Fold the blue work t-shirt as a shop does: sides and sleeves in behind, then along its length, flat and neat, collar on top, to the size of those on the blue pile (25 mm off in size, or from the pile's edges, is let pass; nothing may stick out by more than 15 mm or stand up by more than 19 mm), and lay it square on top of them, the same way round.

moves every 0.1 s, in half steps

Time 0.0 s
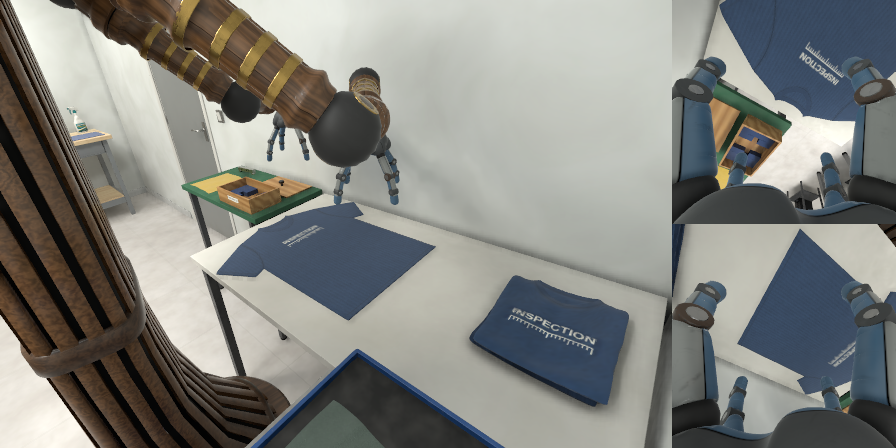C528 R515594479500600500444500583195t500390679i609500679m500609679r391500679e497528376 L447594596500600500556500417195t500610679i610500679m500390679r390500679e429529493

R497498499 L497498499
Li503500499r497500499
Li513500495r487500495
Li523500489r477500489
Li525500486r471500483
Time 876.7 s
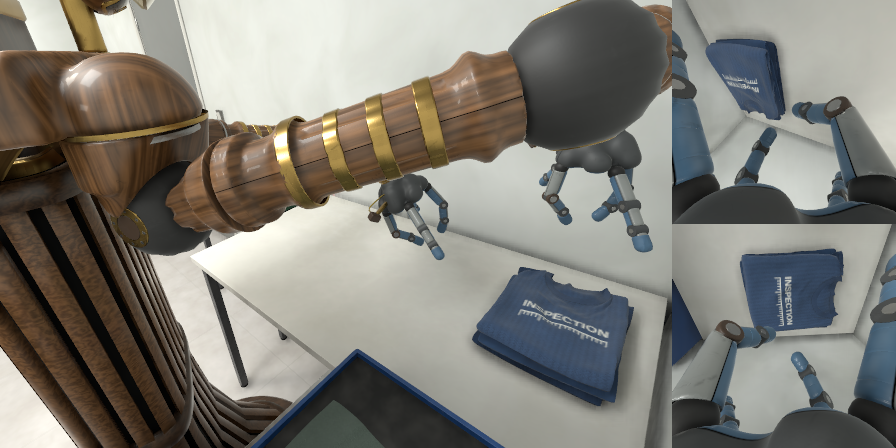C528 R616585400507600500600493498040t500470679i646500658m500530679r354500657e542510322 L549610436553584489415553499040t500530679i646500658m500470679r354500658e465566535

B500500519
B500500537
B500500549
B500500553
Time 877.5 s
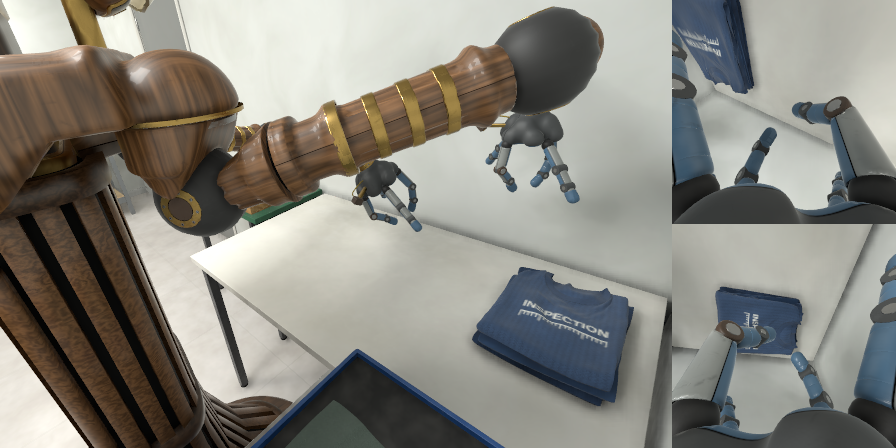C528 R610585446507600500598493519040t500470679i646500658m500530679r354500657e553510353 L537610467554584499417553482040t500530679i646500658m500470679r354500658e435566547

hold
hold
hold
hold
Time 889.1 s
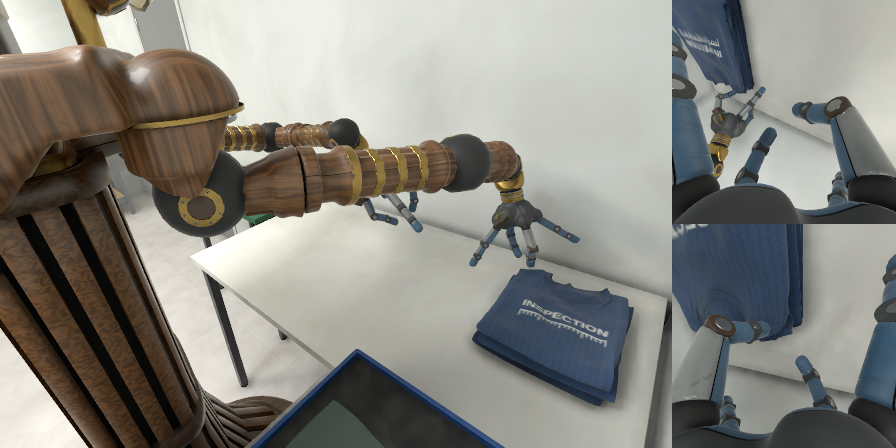C528 R627651460521594473508525596062t500459679i646500657m500540679r354500657e550553400 L537610466554584500417553482040t500530679i646500658m500470679r354500658e435566546

R485500489494496500500
R482502488494496500500
R481504486493494499500
R483508485493494499500
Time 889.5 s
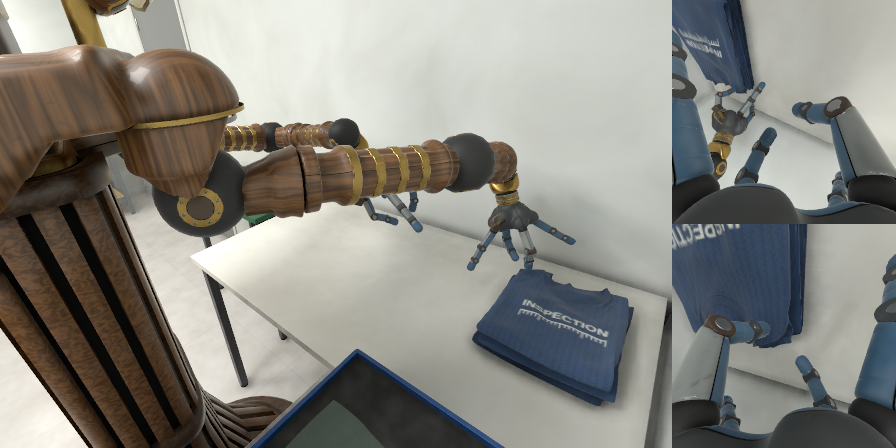C528 R625652458522593470506529595062t500459679i646500657m500540679r354500657e551552397 L537610466554584500417553482040t500530679i646500658m500470679r354500658e435566546

R486510486494496500500
R486512486494496500500
R486512488496496500500
R489512489
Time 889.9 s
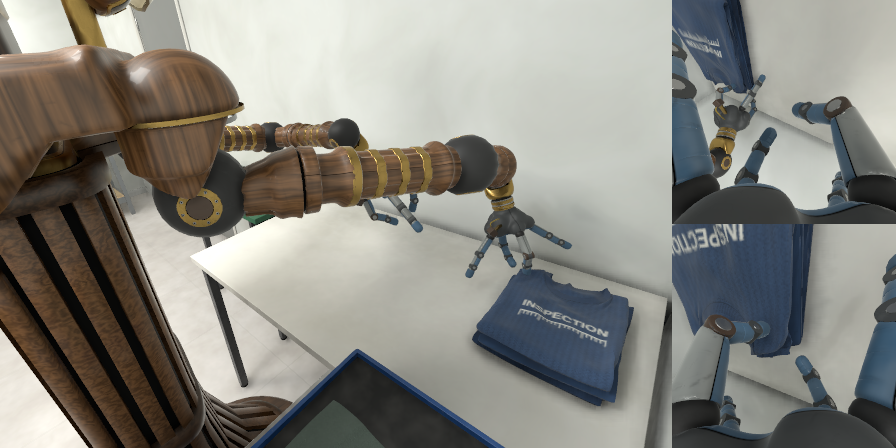C528 R622655454523591466502534594062t500459679i646500657m500540679r354500657e551553396 L537610466554584500417553482040t500530679i646500658m500470679r354500658e435566546

R492510490498498501500
R494510492
R497504493
R499500492
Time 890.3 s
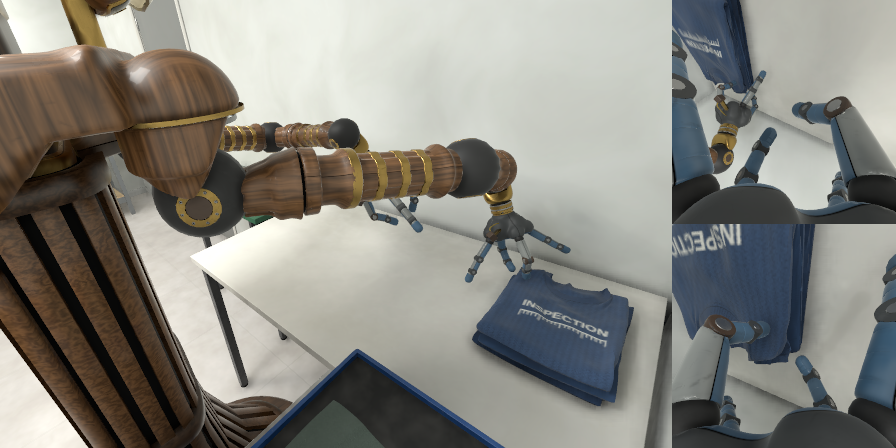C528 R621658453523591466501535594062t500459679i646500657m500540679r354500657e552554395 L537610466554584500417553482040t500530679i646500658m500470679r354500658e435566546

R502498490
R504498490
R504496490
R506496489e496502512
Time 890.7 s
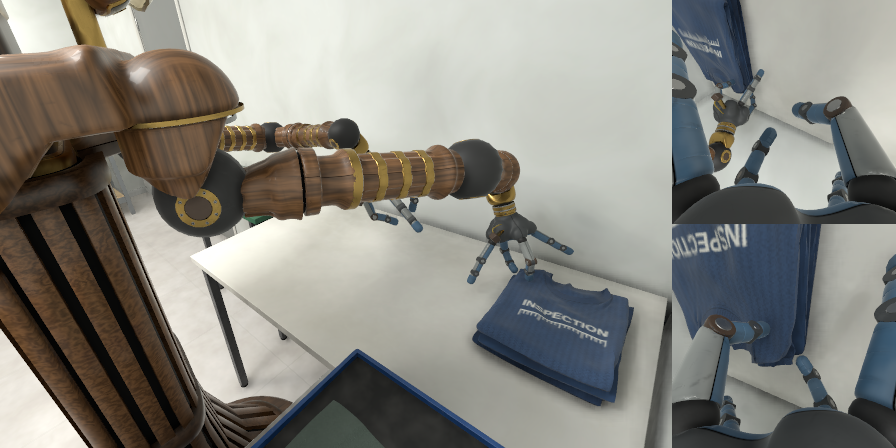C528 R622658451523591466501535594062t500459679i646500657m500541679r354500657e552554393 L537610466554584500417553482040t500530679i646500658m500470679r354500658e435566546

R507498486e497504514
R506500484497500499500e495512509
R506500484
R505500487m501499500
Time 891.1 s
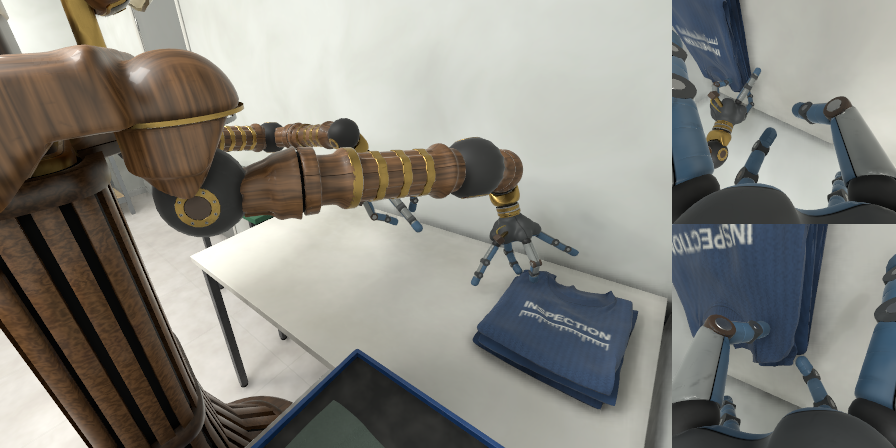C528 R624658449523591466501535594062t500459679i646500657m499541679r354500657e553553392 L537610466554584500417553482040t500530679i646500658m500470679r354500658e435566546

R505500487
R504500488
R504500488
R502500490
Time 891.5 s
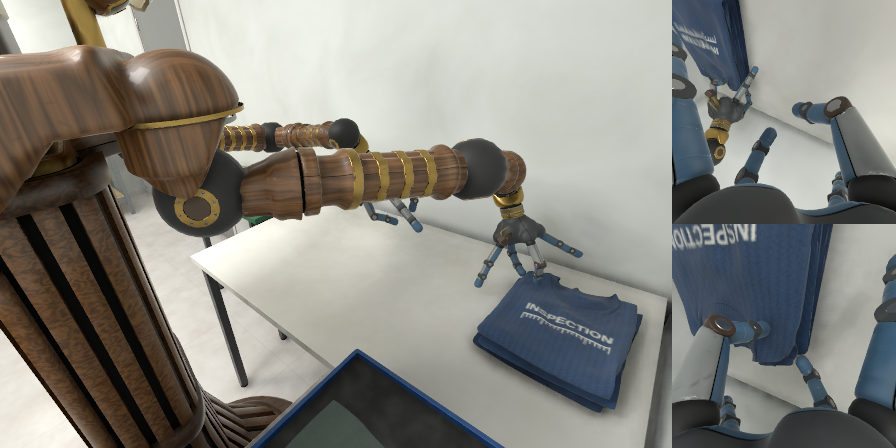C528 R626658446524591466501535594062t500459679i646500657m500541679r354500657e553553391 L537610466554584500417553482040t500530679i646500658m500470679r354500658e435566546

hold
hold
hold
R496492500
R492482501
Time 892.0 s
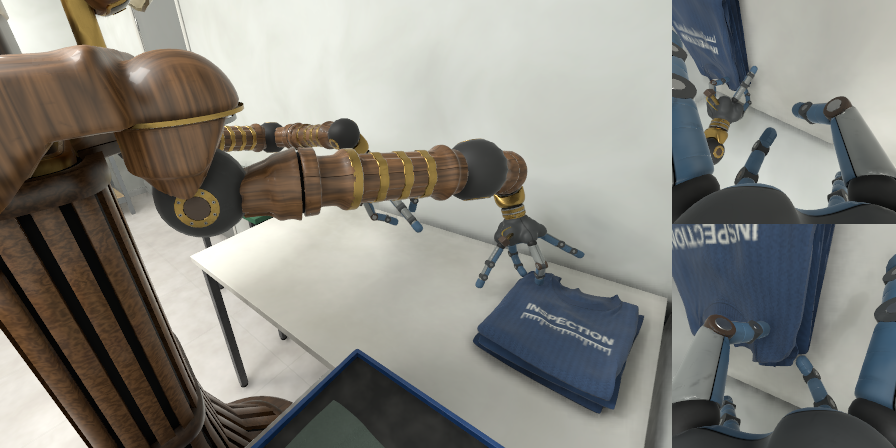C528 R626657446523591465501535594062t500459679i646500657m500541679r354500657e553553390 L537610466554584500417553482040t500530679i646500658m500470679r354500658e435566546

R491472504
R492466506
R493464505
R495464504e496484512
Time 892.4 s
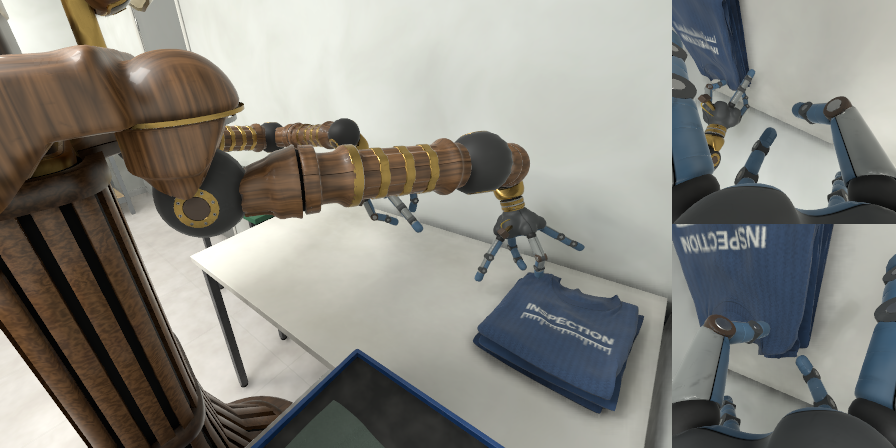C528 R625651447524591465501536593062t500459679i646500657m500540679r354500657e554549389 L537610466554584500417553482040t500530679i646500658m500470679r354500658e435566546

R497464503
R500464504
R499472503
R501476502
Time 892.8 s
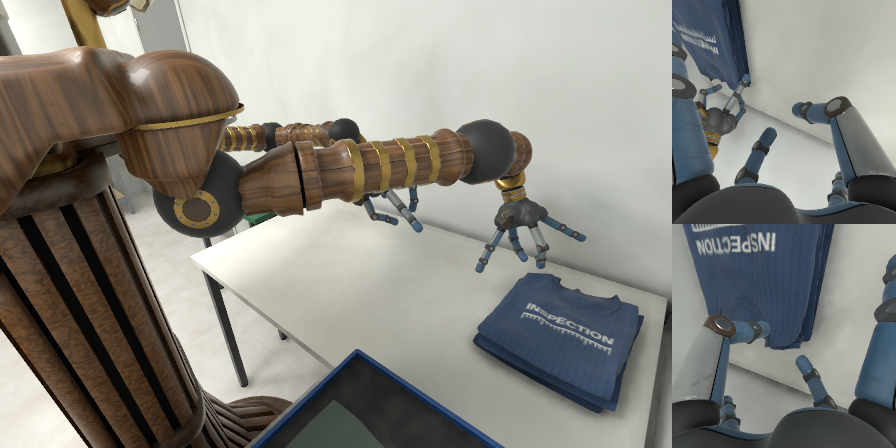C528 R626644448524591465501536593062t500459679i646500657m500540679r354500657e554545389 L537610466554584500417553482040t500530679i646500658m500470679r354500658e435566546

hold
R498494501
hold
hold
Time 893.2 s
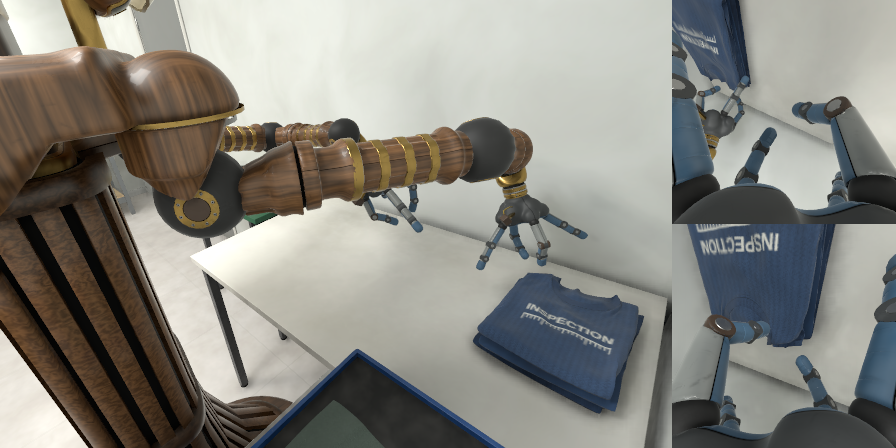C528 R626643448523591465501536593062t500459679i646500657m500540679r354500657e554544389 L537610466554584500417553482040t500530679i646500658m500470679r354500658e435566546

R498500501504500500500
R498504501509500501500
R501508502512500502500
R503510501514500503500
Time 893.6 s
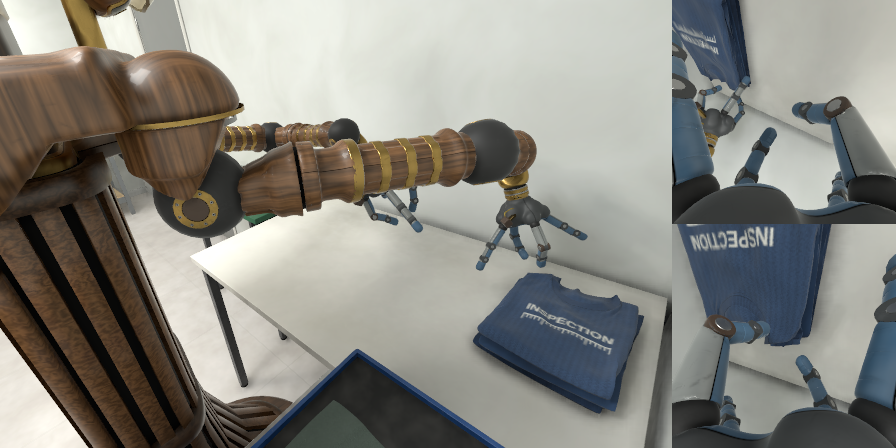C528 R626644448523593470501531595062t500459679i646500657m500540679r354500657e555545387 L537610466554584500417553482040t500530679i646500658m500470679r354500658e435566546

R502512504514500503500
R502514504516500502500
R502516504518500501500
R501516502517500499500
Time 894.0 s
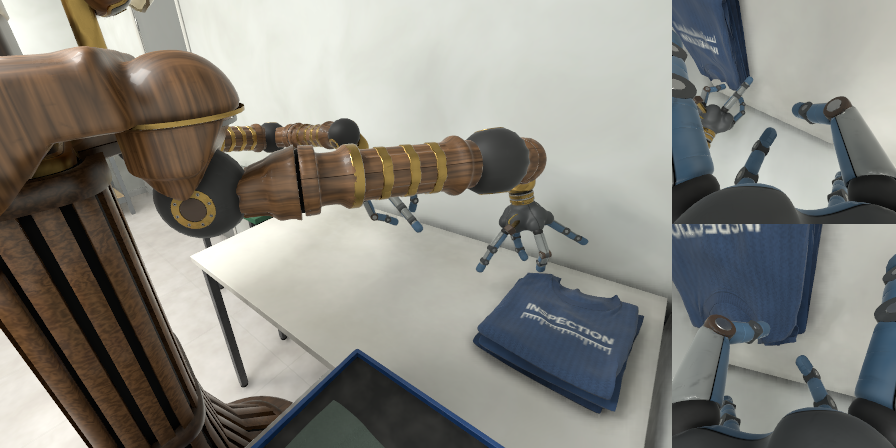C528 R628648450521596481500519598062t500459679i646500657m500540679r354500657e556547380 L537610466554584500417553482040t500530679i646500658m500470679r354500658e435566546

R501516502517500499500e505516481
R501516502516500502500e500516480
R500516500515500500500e502518480
R498516501515500500500e502516484
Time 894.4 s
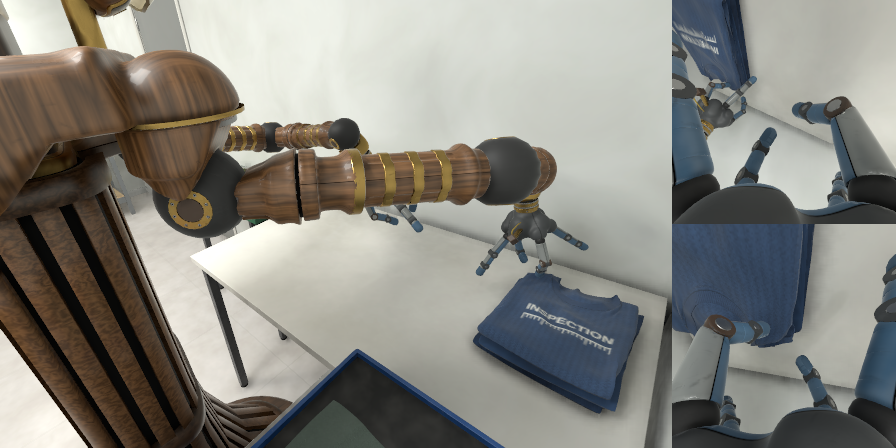C528 R628652450521597491500509600062t500459679i646500657m500540679r354500657e557549374 L537610466554584500417553482040t500530679i646500658m500470679r354500658e435566546

R497516499513500499500e503522486
R498512501511500500500e500522489
R496514500509500501500
R498506501506500500500
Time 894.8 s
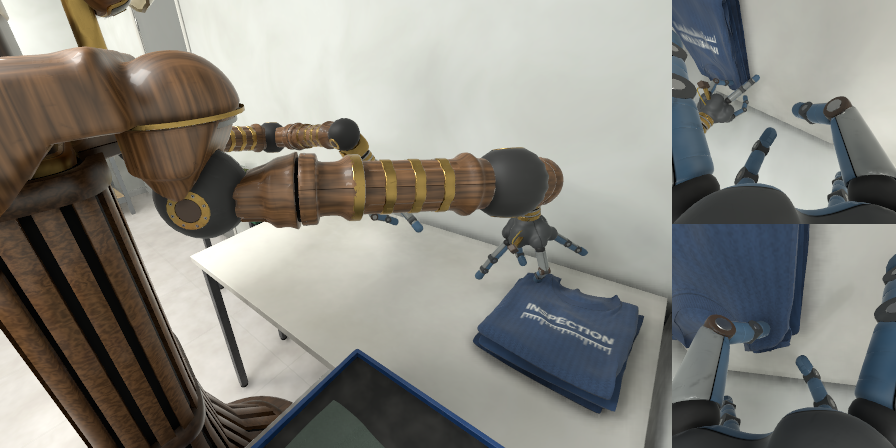C528 R629656451521598500501500600062t500459679i646500657m500540679r354500657e557552369 L537610466554584500417553482040t500530679i646500658m500470679r354500658e435566546

hold
hold
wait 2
R497498499
R498498501
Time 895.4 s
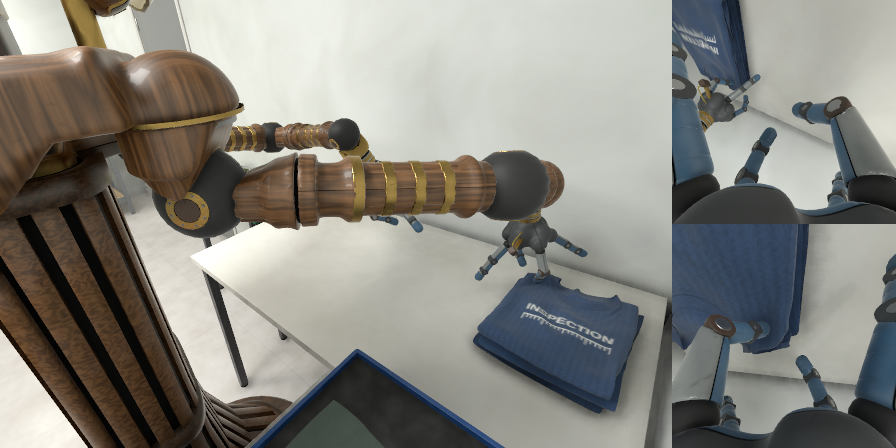C528 R629657451521598501501499600062t500459679i646500657m500540679r354500657e557552368 L537610466554584500417553482040t500530679i646500658m500470679r354500658e435566546

R499498503
R498496505
R499496507
R499498507
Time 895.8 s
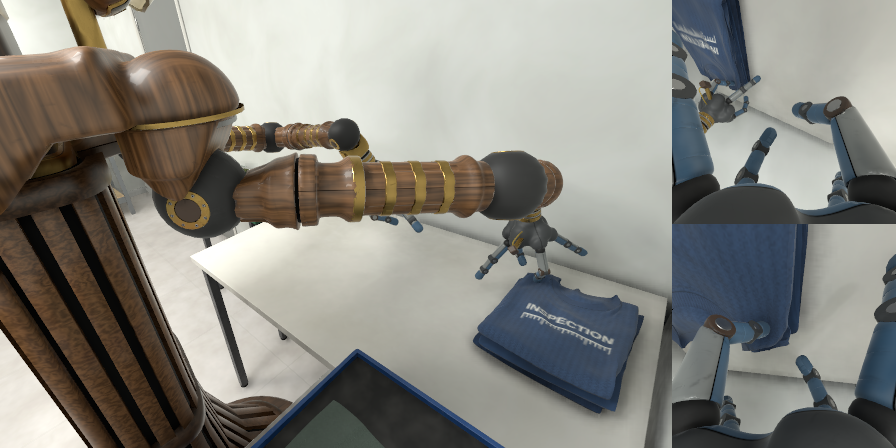C528 R629657452521598501501499600062t500459679i646500657m500540679r354500657e557553369 L537610466554584500417553482040t500530679i646500658m500470679r354500658e435566546

R498498505
R499498503
hold
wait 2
R496500502
